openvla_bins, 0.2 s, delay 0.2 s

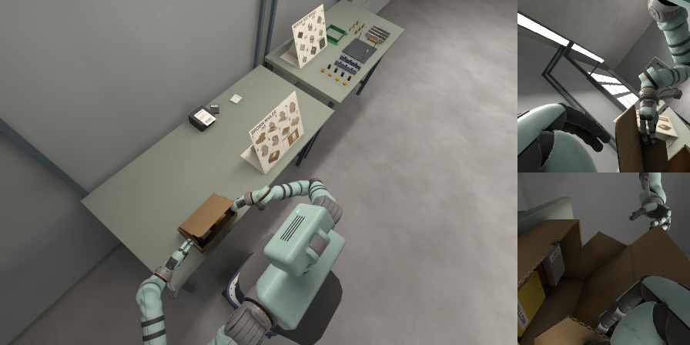R -155 151 1179, -69 -3 72, -66 43 -61, 0, tips 12 24 104, 19 35 103, 4 38 104. L -280 304 992, 25 -20 95, -43 85 30, 46, tips 13 -10 104, 17 -69 105, 4 -68 105. Base. Camera 2045, 11 -48 -87

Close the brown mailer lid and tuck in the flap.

128 128 128 128 128 128 0 128 128 128 128 128 128 128 128 128 128 117 124 134 155 126 148 128 128 128 128 128 128 128 128 128 128 128 128
